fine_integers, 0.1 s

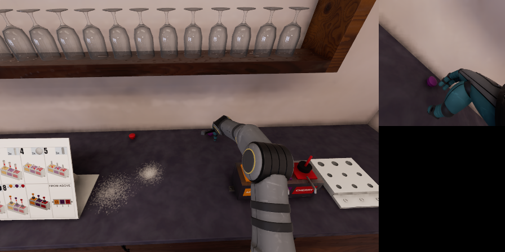R 693 -7 61, 15 -1 -99, 98 -11 15, 48, tips 12 9 104, 18 69 105, 3 70 105. Base. Camera 25 149 662, 78 -3 -63, -4 -100 0
69334,-696,6118,22613,20129,1582,4788,1231,880,10406,1812,6903,10525,347,6953,10505,0,0,0

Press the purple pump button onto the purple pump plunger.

69376,-247,6088,22587,20109,1523,4821,1238,853,10405,1811,6920,10526,349,6968,10507,66,135,-3
